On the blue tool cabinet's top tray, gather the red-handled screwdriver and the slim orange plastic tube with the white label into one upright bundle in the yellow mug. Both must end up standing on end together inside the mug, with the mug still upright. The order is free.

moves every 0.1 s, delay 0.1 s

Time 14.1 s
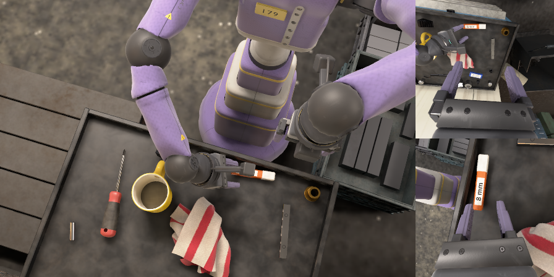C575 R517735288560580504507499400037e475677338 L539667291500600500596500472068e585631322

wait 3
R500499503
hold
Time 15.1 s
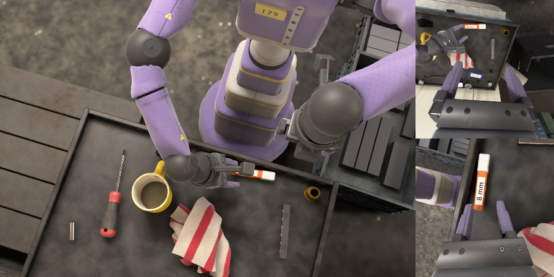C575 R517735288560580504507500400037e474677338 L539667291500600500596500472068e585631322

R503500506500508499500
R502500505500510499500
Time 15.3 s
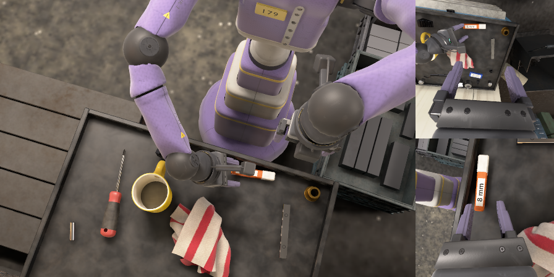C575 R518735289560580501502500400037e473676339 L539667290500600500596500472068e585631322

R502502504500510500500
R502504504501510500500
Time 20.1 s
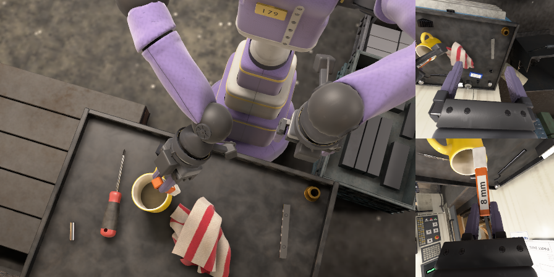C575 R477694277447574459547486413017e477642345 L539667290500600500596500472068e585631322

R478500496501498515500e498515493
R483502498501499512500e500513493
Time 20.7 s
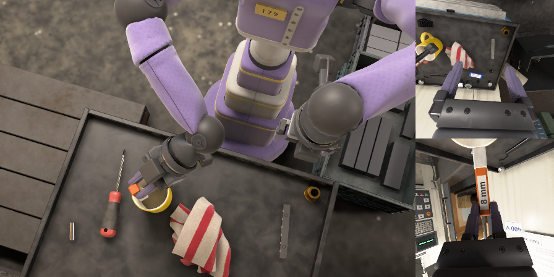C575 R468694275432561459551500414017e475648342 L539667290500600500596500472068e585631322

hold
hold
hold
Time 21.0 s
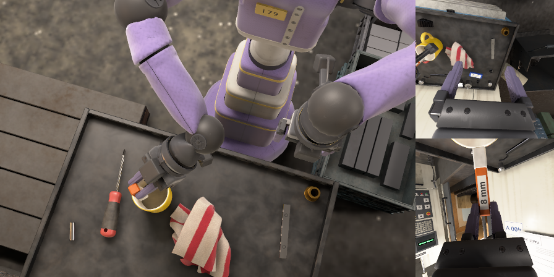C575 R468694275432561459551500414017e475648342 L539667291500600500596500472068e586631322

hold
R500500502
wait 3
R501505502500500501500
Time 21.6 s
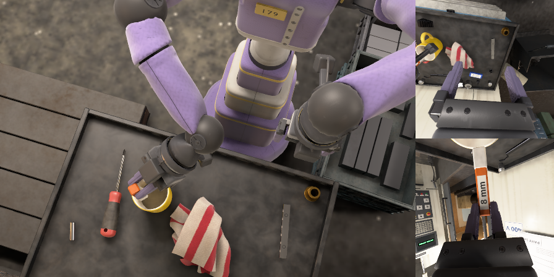C575 R468695275432561459551500414017e475648342 L539667291500600500596500472068e585631322

R501512502
R501517502500500501500e498519493
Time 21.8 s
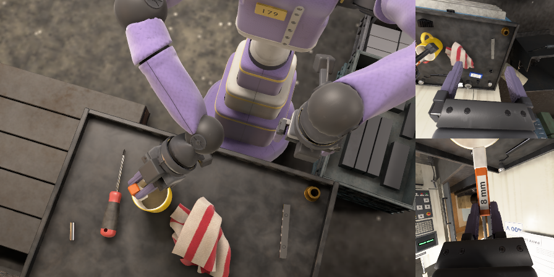C575 R468695275432560459551500414017e475648342 L539667291500600500596500472068e585631322

R500520502e498520493
R499525502
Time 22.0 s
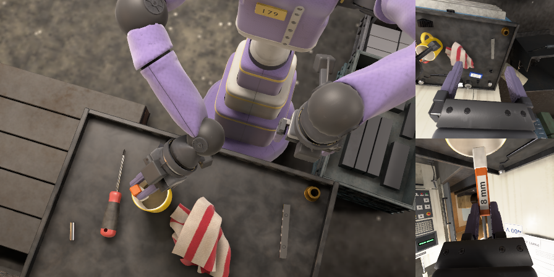C575 R468699275431560459551501414017e475651341 L539667291500600500596500472068e585631322

R501528502
R501527502
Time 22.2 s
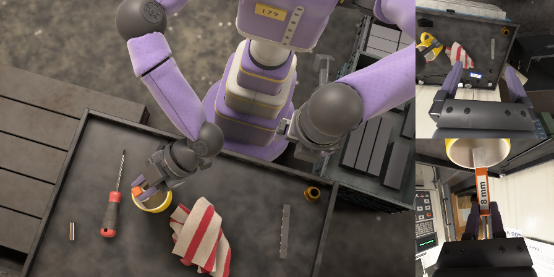C575 R467705275431560459551501414017e475655340 L539667290500600500596500472068e585631322

R501525502
R501521502e500521496
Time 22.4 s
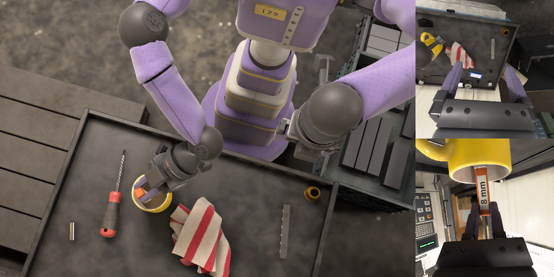C575 R467711275431560459551501414017e475658339 L539667291500600500596500472068e585631322

R501517502e500519497
R500513502e502513497
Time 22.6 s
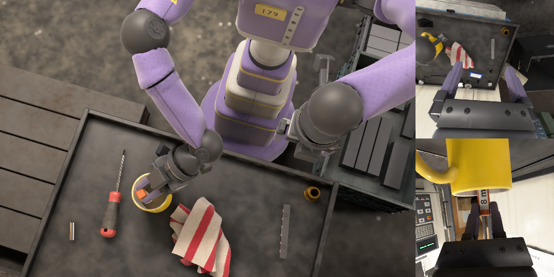C575 R468716275431560459551501414017e475662338 L539667291500600500596500472068e586631322

R500508502
R501503502
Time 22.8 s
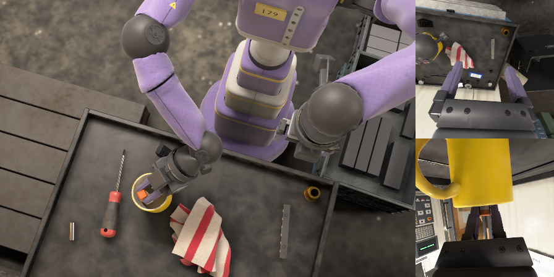C575 R468720275431560459551501414017e475665337 L539667291500600500596500472068e586631322

hold
hold
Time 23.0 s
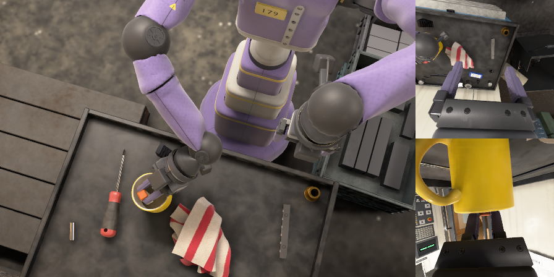C575 R468721275431560459551501414017e475665337 L539667291500600500596500472068e586630322

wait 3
R500498502
hold
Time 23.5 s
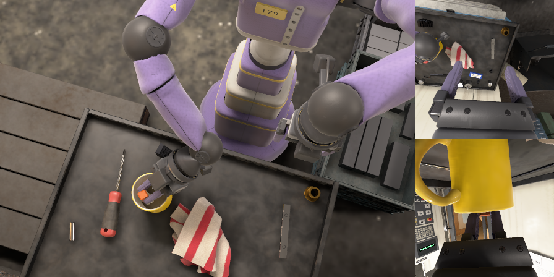C575 R468721275431560459551501414017e475665337 L539667291500600500596500472068e586630322

hold
hold
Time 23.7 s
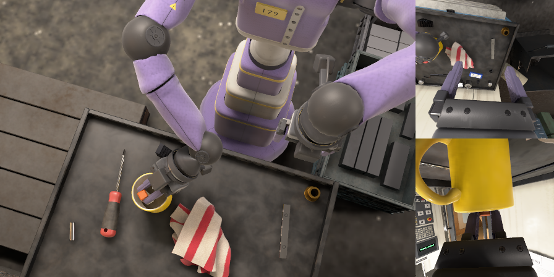C575 R468721275431560459551501414017e475665337 L539667291500600500596500472068e586630322

R500499501500500500510
R500499501500500500507
R501499502
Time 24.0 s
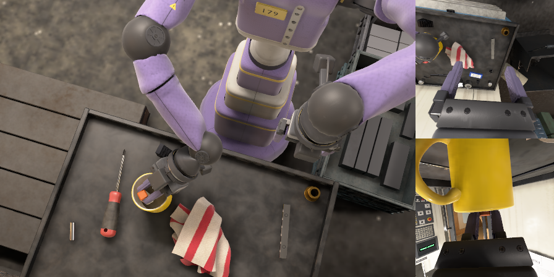C575 R467720275431560459551501414026e475665337 L539667291500600500596500472068e586630322

hold
hold
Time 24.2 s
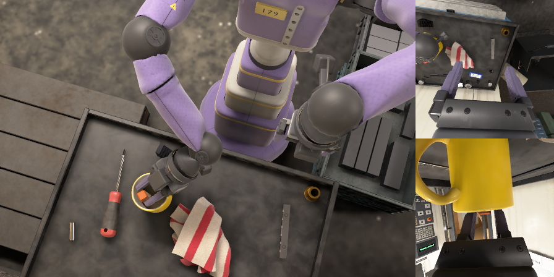C575 R468721275431560459551501414026e475665337 L539667291500600500596500472068e586630322

hold
hold
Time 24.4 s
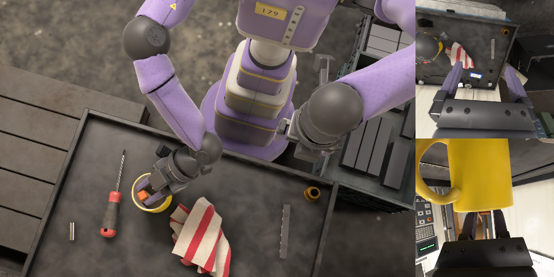C575 R468720275431560459551501414024e475665337 L539667291500600500596500472068e586630322

hold
R503491503
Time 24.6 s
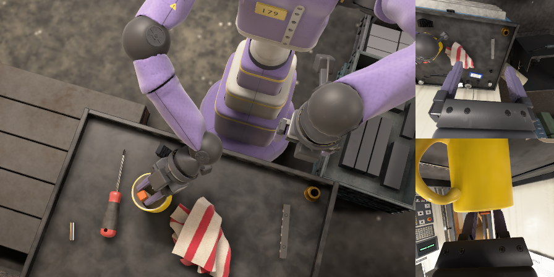C575 R468720275431560459551501414024e475665337 L539667291500600500596500472068e586630322

R505482505
R506472506
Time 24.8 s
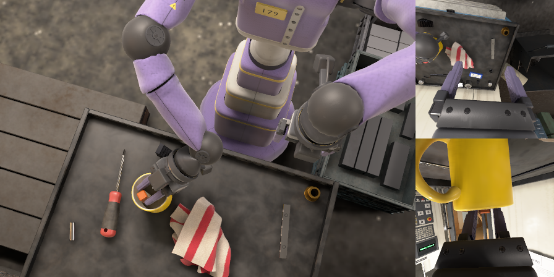C575 R468719275431560459551501414024e475664337 L539667290500600500596500472068e586630322

R506464506501499499500
R501460506505494497500
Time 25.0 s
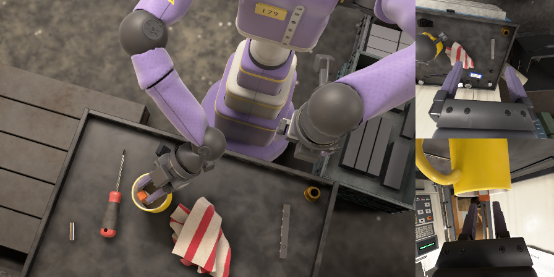C575 R469713276431560459551501414024e474661338 L539667290500600500596500472068e586630322

R495462507509489495500
R485472509511486494500
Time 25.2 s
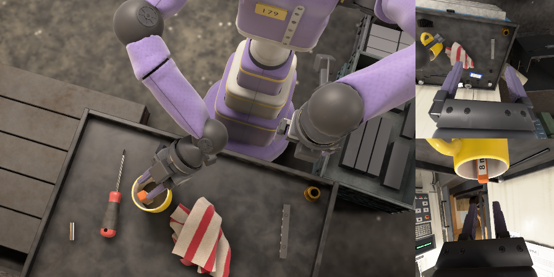C575 R470705277434563458555502416024e472655341 L539667290500600500596500472068e586630322

R476485510511485494500
R472502510510485494500
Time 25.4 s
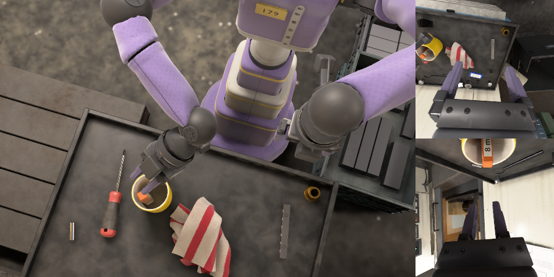C575 R467698278442569457564506423024e467651346 L539667291500600500596500472068e586630322

R473516510509485494500
R478525509509484494500
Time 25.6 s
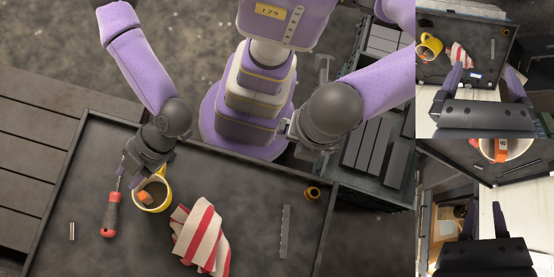C575 R461698280450575457573509432024e462651352 L539667291500600500596500472068e586630322

R482530507508484494500
R486533506507484494500
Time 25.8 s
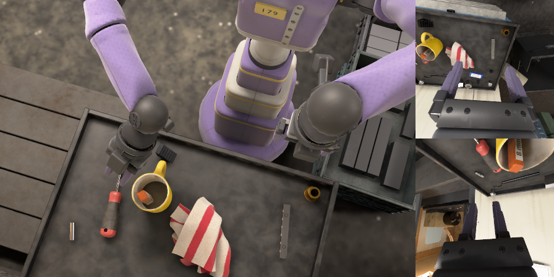C575 R454706282462581457583509444024e456656357 L539667291500600500596500472068e586630322

R489534506507483494500
R493535505506483494500
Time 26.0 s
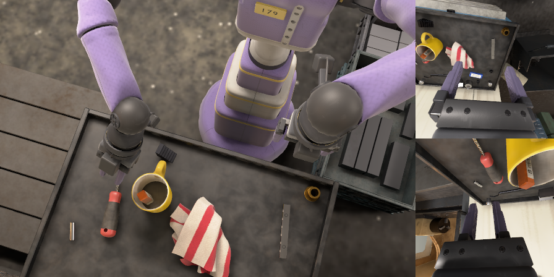C575 R452712283469585457588508453024e455658358 L539667291500600500596500472068e586630322

R496534504505483495500
R499530503504485495500
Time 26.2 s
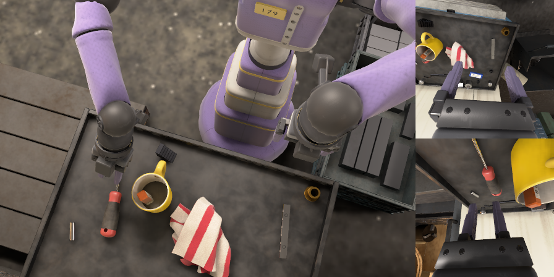C575 R450720284479588458593506465024e453663358 L539667291500600500596500472068e586630322

R501525503503488496500
R502519503502491497500
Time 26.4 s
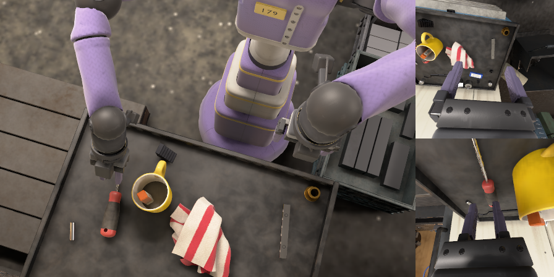C575 R449727284487590458597503476024e453667358 L539667291500600500596500472068e586630322

R502512502501493498500
R502506502
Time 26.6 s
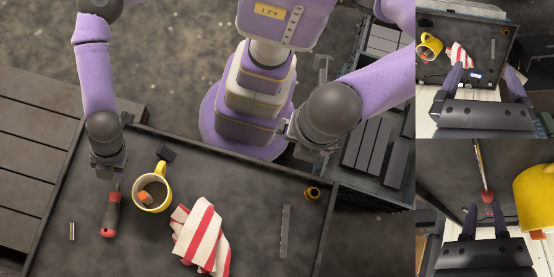C575 R449732284492591459599501483024e453670358 L539667291500600500596500472068e586630322

hold
hold
